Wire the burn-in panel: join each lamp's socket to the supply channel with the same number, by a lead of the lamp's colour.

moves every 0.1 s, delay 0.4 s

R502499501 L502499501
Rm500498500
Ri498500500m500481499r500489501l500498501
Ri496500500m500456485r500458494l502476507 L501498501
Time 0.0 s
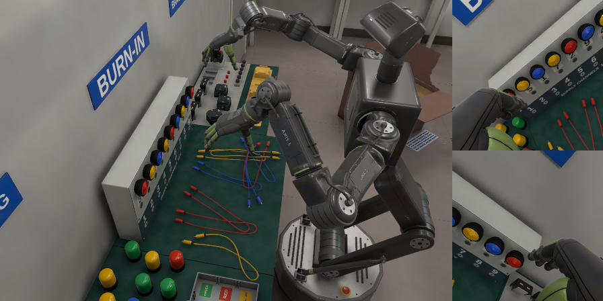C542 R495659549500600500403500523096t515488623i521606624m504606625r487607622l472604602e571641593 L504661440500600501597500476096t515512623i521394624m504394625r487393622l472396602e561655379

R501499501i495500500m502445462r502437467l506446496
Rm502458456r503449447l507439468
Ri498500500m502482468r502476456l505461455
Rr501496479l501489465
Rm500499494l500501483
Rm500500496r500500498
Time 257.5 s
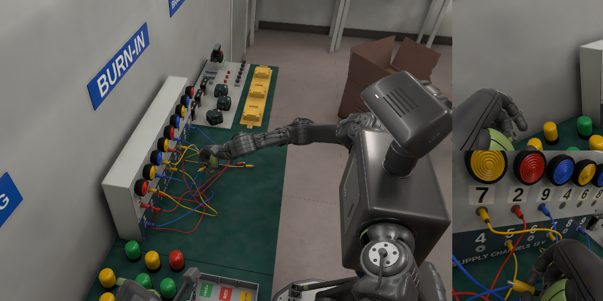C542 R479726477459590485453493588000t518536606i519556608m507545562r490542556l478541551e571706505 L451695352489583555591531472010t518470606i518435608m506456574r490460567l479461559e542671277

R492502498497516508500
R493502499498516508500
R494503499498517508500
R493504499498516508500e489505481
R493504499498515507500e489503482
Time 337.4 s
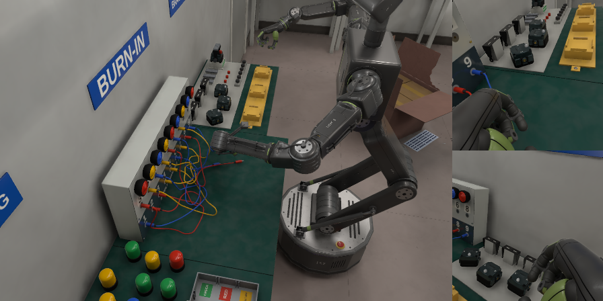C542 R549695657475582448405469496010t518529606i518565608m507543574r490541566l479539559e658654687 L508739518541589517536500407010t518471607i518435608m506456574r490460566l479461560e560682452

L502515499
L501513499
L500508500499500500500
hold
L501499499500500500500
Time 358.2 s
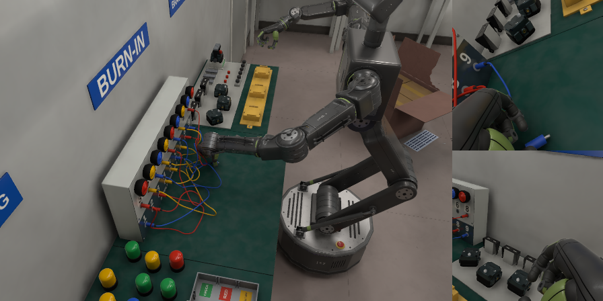C542 R549695658475582448405469496010t518529606i518565608m507543574r490541566l479539559e658654687 L488751517506600502528500404010t518471607i517435608m506456575r490460566l479461560e553680460

L500504498500494500500
L500503498500496500500
L500500499500498500500
hold
hold
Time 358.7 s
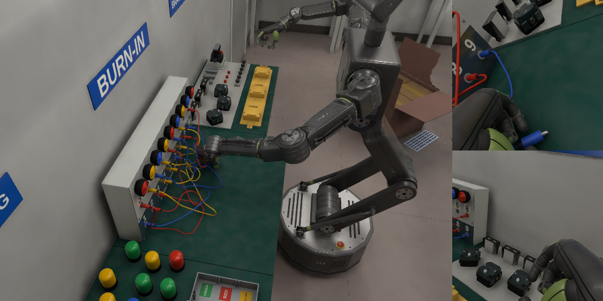C542 R549695657475582448405469496010t518529606i518565608m507543574r490541566l479539559e658654687 L488755516507600503540500409010t518471607i517435608m506456575r490460566l479461560e554680458

hold
Lt500495500i501505500
L501498499
Li501505500
Li500505500
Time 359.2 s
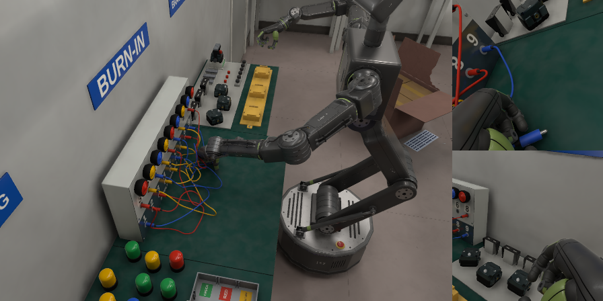C542 R549695657475582448405469496010t518529606i518565608m507543574r490541566l479539559e658654687 L488755515507600503542500409010t518471607i517435608m506456575r490460566l479461560e554680458

Lt500499500i500505500
Lt500502499i500501499
Lt500498498i501504498m500500499l500500499
Lt501494496i502507496m500500497r500500497l500500497
Lt501491496i502509496
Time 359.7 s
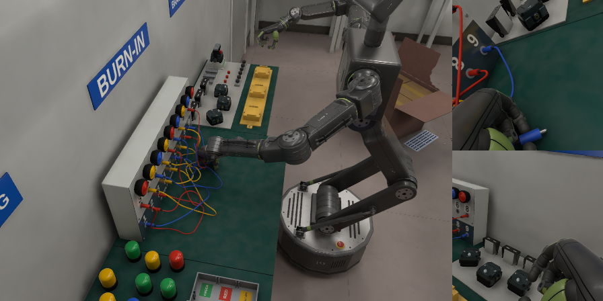C542 R549695657475582448405469496010t518529606i518565608m507543574r490541566l479539559e658654687 L488755515507600503542500409003t517467607i518442609m506456575r490460566l479461560e554680458

Lm500500497r500500497
Lm500500497r500500497l501499498
Lm500500497r500500497l501499498
L501499500t501491496i501509495m500500497r500500497l501499498
L505498501t502485492i502514491m500500497r500500497l500500498
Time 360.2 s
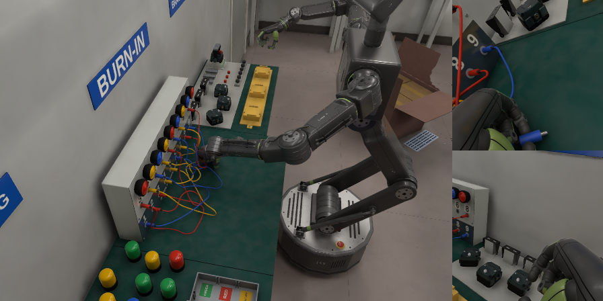C542 R549695657475582448405469496010t518529606i518565608m507543574r490541566l479539559e658654687 L488755515507600503542500409001t518466606i520444607m506456572r490460563l479461557e554680458

L511496502t502483491i502516490m500500497l500500498
L518493503m500500497r500499498l500500498
L523491505500499500500m500500497r500499498l500499498
L522491505500496499500
L519492505500493498500m500499498r499499499
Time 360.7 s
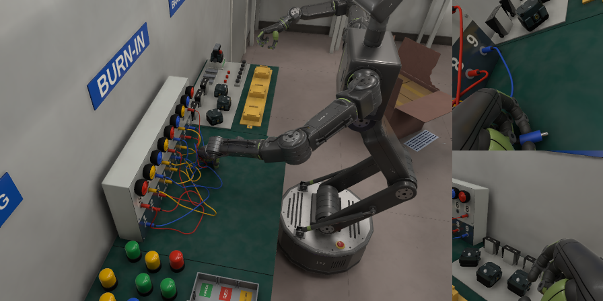C542 R549695657476582448405469496010t518529606i518565608m507543574r490541566l479539559e658654687 L489754516507600503542500409000t517465605i519444607m506456567r490460559l479460554e555679456

L515492504501490497500
L513492504501487496500e504487492
L511490503500485496500r500498499l500500499
L511490503500483496500
L510489503501482495500
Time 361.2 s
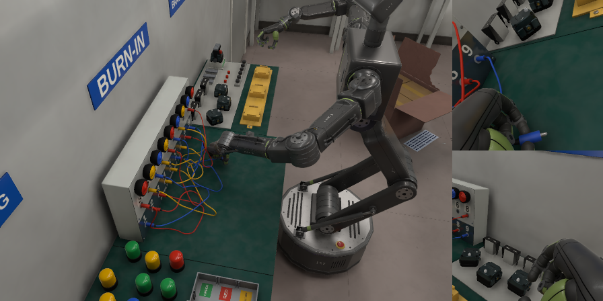C542 R549695657475582448405469496010t518529606i518565608m507543574r490541566l479539559e658654687 L500750519509600504551499414000t517465606i519444607m506455563r490459557l478459552e560674449

L509489504501482495500
L508488504501482495500
L508487504502482495500
L506486503502482496500
L505486503502481496500
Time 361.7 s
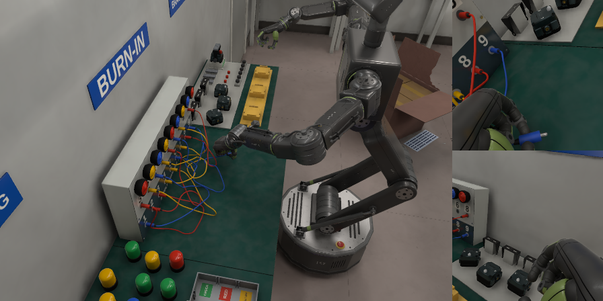C542 R549695657475582448405469496010t518529606i518565608m507543574r490541566l479539559e658654687 L505745520514599508572495431000t516465606i519444607m506455563r490457556l478459551e562668446

L504486504502481496500
L503486504503482496500
L502485503503482496500
L501485503503482496500e499493500
L501485504504482497500e499494500
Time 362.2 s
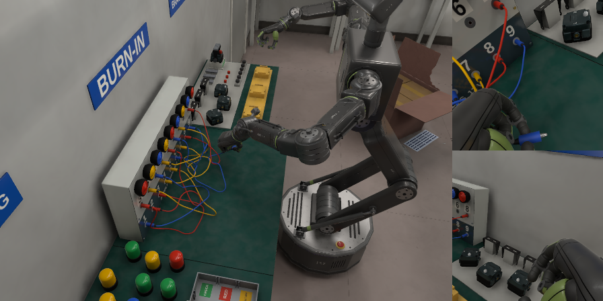C542 R549695657475582448405469496010t518529606i518565608m507543574r490541566l479539559e658654687 L508738523518597518591490461000t516465606i519444607m506455563r490457556l478459551e563666444

L500485504504482497500
L500485504504482497500
L499485504504482497500
L498486504504482497500
L497486505504482498500
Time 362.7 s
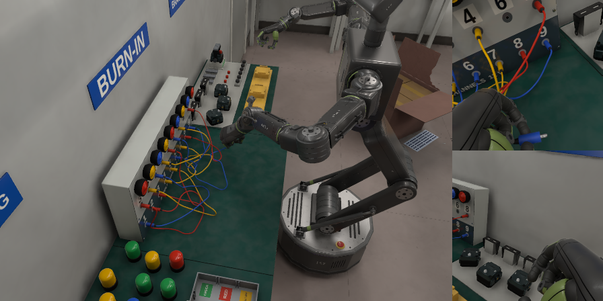C542 R549695657476582448405469496010t518529606i518565608m507543574r490541566l479539559e658655687 L508731526517594530598485492000t516465606i519444607m506455563r490457556l478459551e563664444

L496487506504482499500
L495488506504482498500
L494488506505482498500
L492488506505482499500
L492490506505483500500
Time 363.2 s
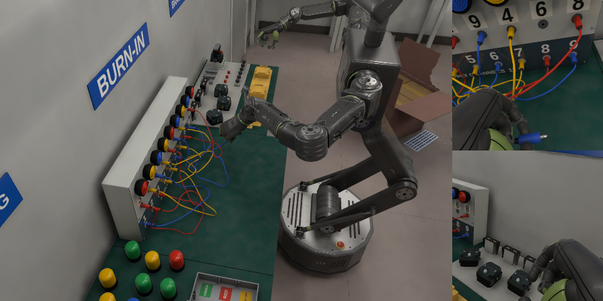C542 R549695657476582448405469496010t518529606i518565608m507543574r490541566l479539559e658654687 L507724528510591540596480520000t515465606i519444607m506455563r490457556l478459551e561664446

L491491506505483500500e490496511
L491492507505482500500e489497513
L490493507504482501500
L489495507504482501500
L489495506505482501500
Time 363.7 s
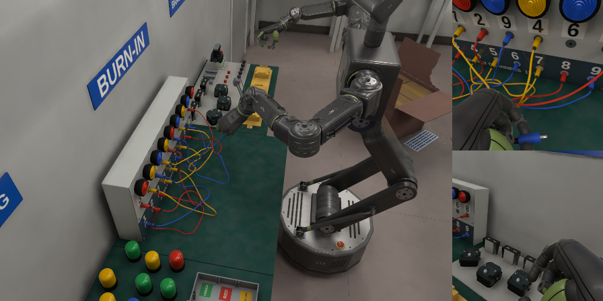C542 R549695657476582448405469496010t518529606i518565608m507543574r490541566l479539559e658655687 L501718533496586551582474550000t515465606i519444607m506455563r490457556l478459551e556663451

L489496506505482501500
L488497506505482502500
L488497507505482502500
L488498507504482502500
L488498506504482503500e489501520
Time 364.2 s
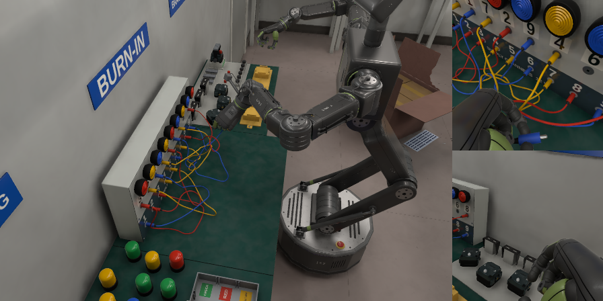C542 R549695657476582448405469496010t518529606i518565608m507543574r490541566l479539559e658654687 L495715536480582554564470571000t515465606i519444607m506455563r490457556l478459551e551664458

L488499506504483503500
L487499506503485503500
L486501505503487502500
L484502506502490502500
L481504506501493502500
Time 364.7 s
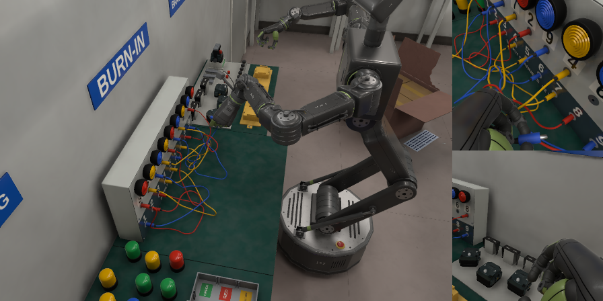C542 R549695658476582448405469496010t518529606i518565608m507543574r490541566l479539559e658654687 L486715540457576550537464586000t515465606i519444607m506455563r490457556l478459551e545666468

L478507506501496501500
L477510504
L481509503e496503514
L488507501e497501510
L495503500
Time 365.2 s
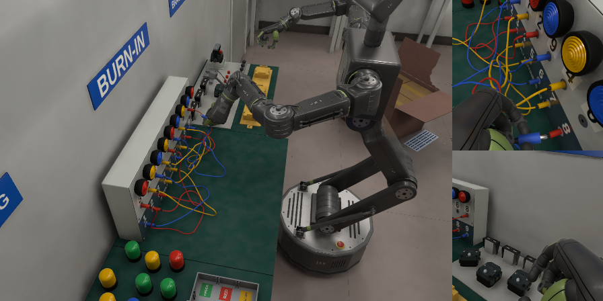C542 R549695658475582448405469496010t518529606i518565608m507543574r490541566l479539559e658654687 L477716543447573544524463590000t515465606i519444607m506455563r490457556l478459551e542669478

hold
hold
L500499499500498499500
L500500500500496498500
L500501501500493497500
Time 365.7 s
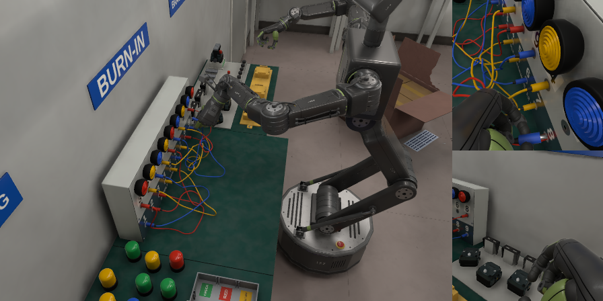C542 R549695658475582448405469496010t518529606i518565608m507543574r490541566l479539559e658654687 L469720545447572544523462590000t515465606i519444607m506455563r490457556l478459551e541670482

L500501500500491497500
L500501501501491496500
L500501500501491496500
L500501500500493497500
L500500500500495498500
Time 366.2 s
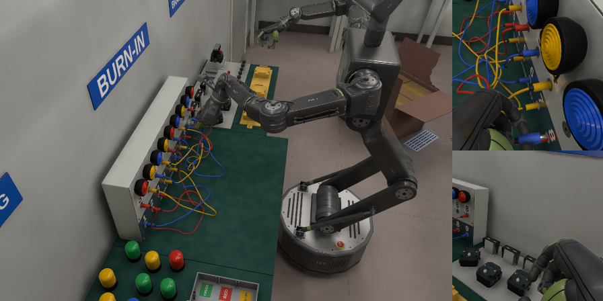C542 R549695658475582448405469496010t518529606i518565608m507543574r490541566l479539559e658654687 L469721545446575539514462591000t515465606i519444607m506455563r490457556l478459551e540670486

hold
hold
hold
L497499499
L494499500
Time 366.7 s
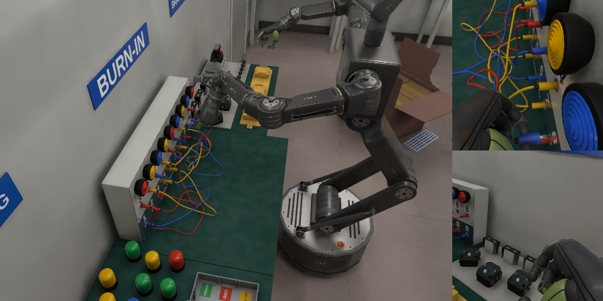C542 R549695658475582448405469496010t518529606i518565608m507543574r490541566l479539559e658654687 L469722545446577534502461592000t515465606i519444607m506455563r490457556l478459551e539671491

L492498501
L492498501
L492499501
L493499500
L494499500
L495499500
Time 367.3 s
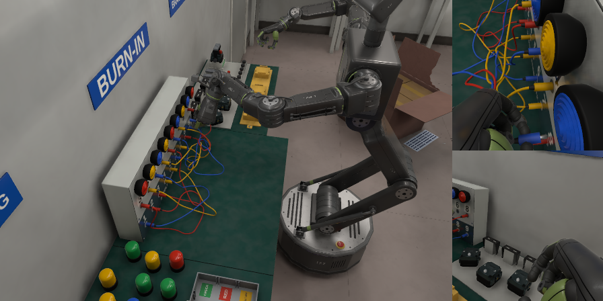C542 R549695658475582448405469496010t518529606i518565608m507543574r490541566l479539559e658654687 L465722546446577534502461592000t515465606i519444607m506455563r490457556l478459551e539670494

L495499500
L496498500
L497496500
L497494500
hold
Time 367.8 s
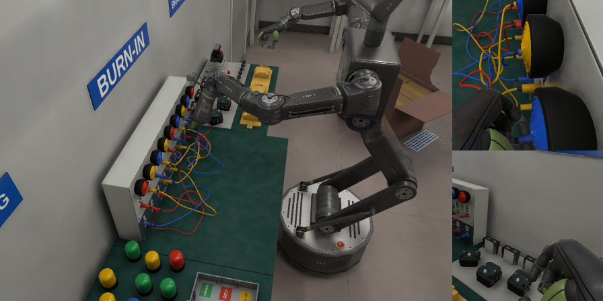C542 R549695658475582448405469496010t518529606i518565608m507543574r490541566l479539559e658654687 L462722546446577534502461592000t515465605i519444607m506455563r490457556l478459551e538670497

L498496500
hold
hold
L499495501t507477485i505522484
L498494503t507475483i506523482
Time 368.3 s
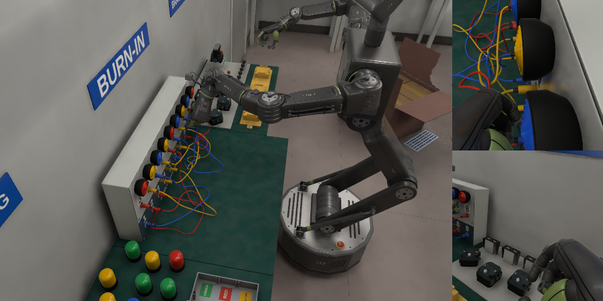C542 R549695657475582448405469496010t518529606i518565608m507543574r490541566l479539559e658654687 L461721546446577534502461592000t514465606i519444607m506455563r490457556l478459551e538670498

L496494504i506524482
L495494504
L494494505501500501500t507475483
L493494506
L492493507
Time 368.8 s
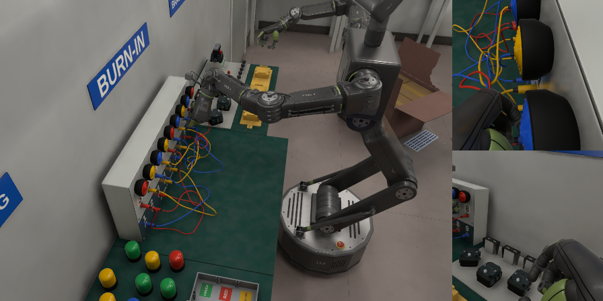C542 R549695657476582448405469496010t518529606i518565608m507543574r490541566l479539559e658654687 L461721547446577534501461592000t514464605i519444607m506455563r490457556l478459551e538670499

L491493508
L492494508
hold
L493494507
hold
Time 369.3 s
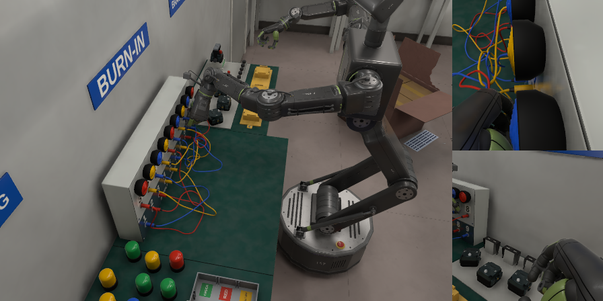C542 R549695657475582449405469496010t518529606i518565608m507543574r490541566l479539559e658654687 L459720547446578533500461592000t512462605i518443608m506455563r490457556l478459551e538670502

Lt509478484
L497496503500500501500t508485490i504520487m500500502r500501501l500501501e500494501
L500498499t507498498i501506496m500501506r500502506l501501503
L500498499500500500500t505508503i499495500m500503509r500502508l501502507
L501498499t505509502i499493500m500501509r500502507l501501505
L505496499t504509502i499493500r500501506
L511494497t501504500r500500504l500500502
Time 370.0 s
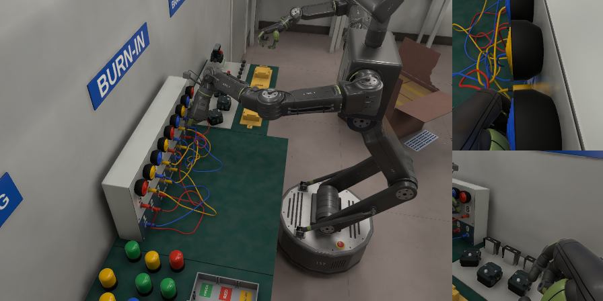C542 R549695657475582448405469496010t518529606i518565608m507543574r490541566l479539559e658654687 L459720547445577533500461592000t512462605i519442608m506455564r490458557l478459551e538669501

L519491494m500499503r500500503
L525490493500501500500i500501500m500500501r500500501l500500502
L525492494499504500500i500502500r500500499
L523494495498507500500t500499500
L520496495496510500500
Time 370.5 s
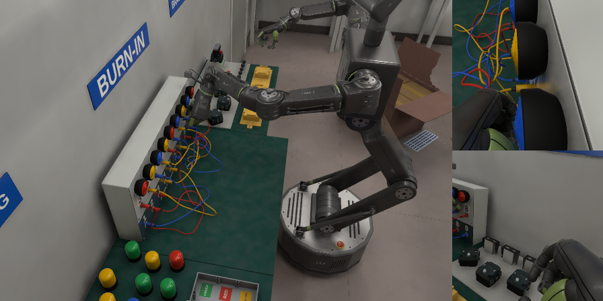C542 R549695658475582448405469496010t518529606i518565608m507543574r490541566l479539559e658654687 L462718547446577533500461592011t518471607i517434608m506457574r490460567l479461558e538668496

L518498495495513500500
L517498495495515500500e504494481
L518498494494517500500
L519497493494517501500
L518497492494517501500
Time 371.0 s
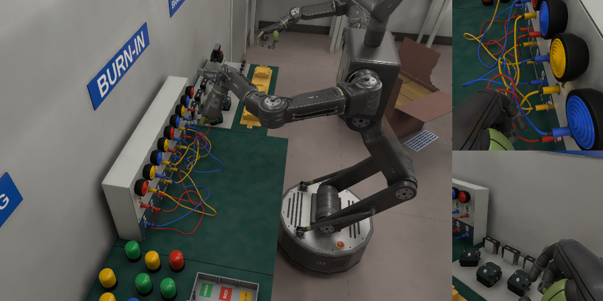C542 R549695658475582448405469496010t518529606i518565608m507543574r490541566l479539559e658654687 L474715545449578536511465593010t518470606i517435608m507457575r490460566l479461559e540667485

L516496490494517502500
L515495488495517502500
L515494487495517502500
L514494486495517503500e513493474
L513493486495517504500e514493475
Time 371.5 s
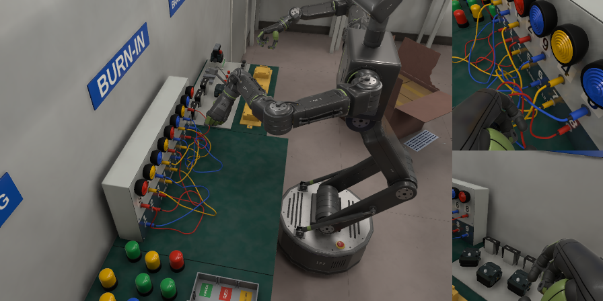C542 R549695658475582448405469496010t518529606i518565608m507543574r490541566l479539559e658654687 L485714541461582541543477587009t518470606i517435608m507457575r490460566l479461559e543665473

L512493485495517504500e516494474
L511493484496517504500e518495474
L510493484496517504500
L510493484496517504500
L510492483496517505500
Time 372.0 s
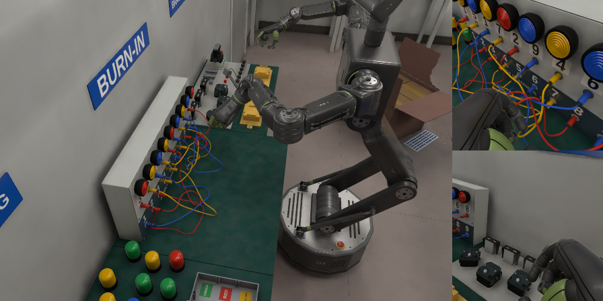C542 R549695658475582448405469496010t518529606i518565608m507543574r490541566l479539559e658654687 L492712534470584544570488571009t518470606i517435608m507457575r490460566l479461559e551662459

L509492483497517505500
L509492484497517505500
L509492483497517505500
L509492484498517505500
L509492484499518505500
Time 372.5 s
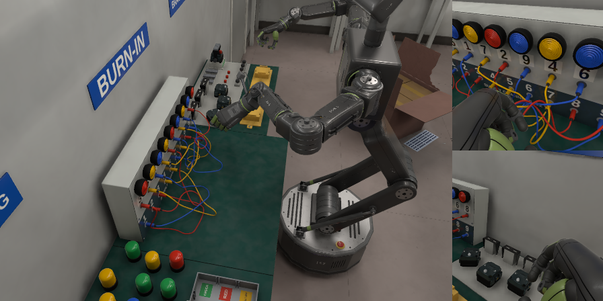C542 R549695657475582448405469496010t518529606i518565608m507543574r490541566l479539559e658654687 L497708527476585546587498549009t518470606i517435608m507457575r490460566l479461559e563660444

L509492484499518506500
L509493483499517506500
L510493484499517506500
L509493484499517506500
L509493484500518506500
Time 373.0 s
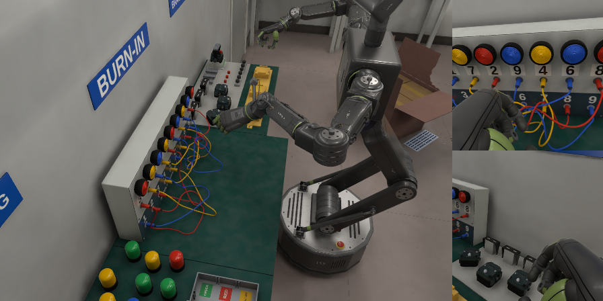C542 R549695657475582448405469496010t518529606i518565608m507543574r490541566l479539559e658654687 L502705518483585549598509518009t518470606i517435608m507457575r490460566l479461559e578660433

L509493484500518506500
L509492485500518506500
L509492485501517505500
L509492486502516505500
L509493486502514505500
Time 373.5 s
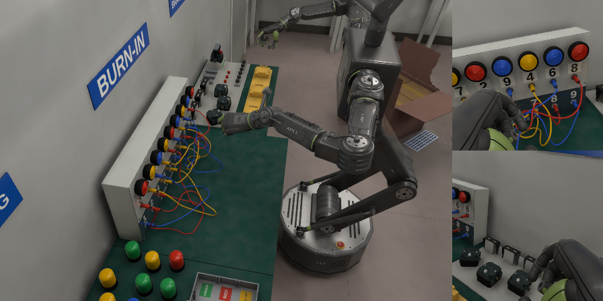C542 R549695657475582448405469496010t518529606i518565608m507543574r490541566l479539559e658654687 L507701509491584553596521484009t518470606i517435608m507457575r490460566l479461559e591660427

L509492486501511504500
L509492487501508503500
L508493489501505502500
L505496493
hold
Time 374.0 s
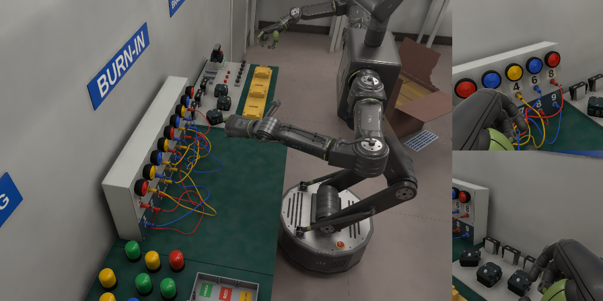C542 R549695657475582448405469496010t518529606i518565608m507543574r490541566l479539559e658654687 L511697501497583556587530461009t518470606i517435608m507457575r490460566l479461559e598660425

hold
hold
hold
hold
L501500501
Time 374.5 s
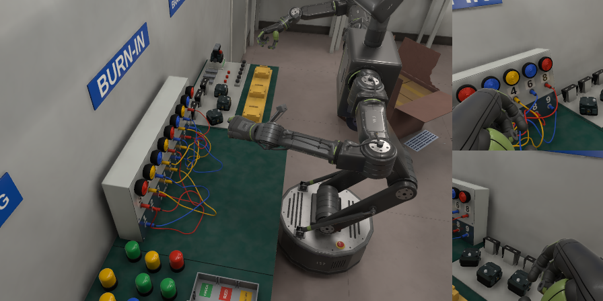C542 R549695657475582448405469496010t518529606i518565608m507543574r490541566l479539559e658654687 L513695498498582557585532457009t518470606i517435608m507457575r490460566l479461559e601660425

hold
hold
L500499500
hold
hold
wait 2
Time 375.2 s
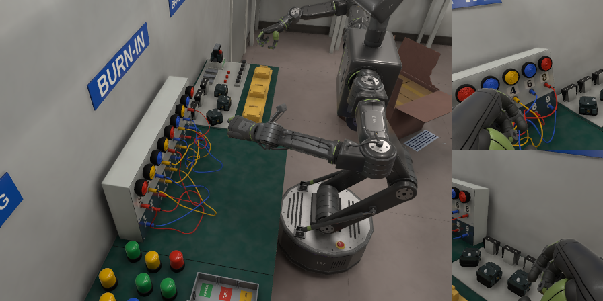C542 R549695657475582448405469496010t518529606i518565608m507543574r490541566l479539559e658654687 L513695498498582557585532457009t518470606i517435608m507457575r490460566l479461559e601660425

hold
hold
hold
hold
hold
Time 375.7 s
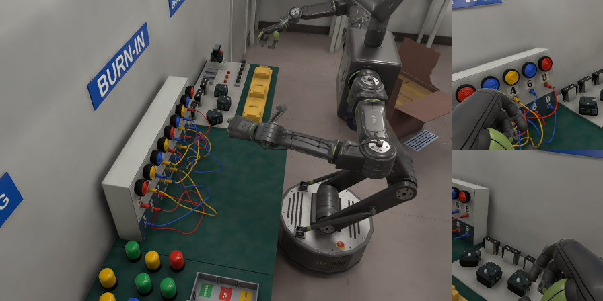C542 R549695657475582448405469496010t518529606i518565608m507543574r490541566l479539559e658654687 L513695498498582557585532457009t518470606i517435608m507457575r490460566l479461559e601660425

done
